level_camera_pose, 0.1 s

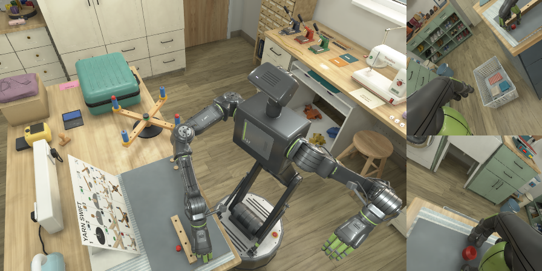R 11 1124 423, 1 100 1, 19 1 -98, 34, tips 15 22 124, 24 72 125, 6 71 125, -10 40 66, -22 38 59. L 471 945 393, 1 100 0, 86 0 52, 96, tips 15 12 123, 21 -106 124, 4 -106 125, -13 -107 122, -28 -104 102. Base. Camera 1150, 0 72 69, 100 0 0
R503781356501600501519501402034t500500500i500500500m500500500r500500500l500500500 L618736348501600500586500552096t500500500i500500500m500500500r500500500l500500500 B500500500

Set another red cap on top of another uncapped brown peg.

R503781356501600501519501402020t500509500i500491500m500491500 L618736348500600500586500552096
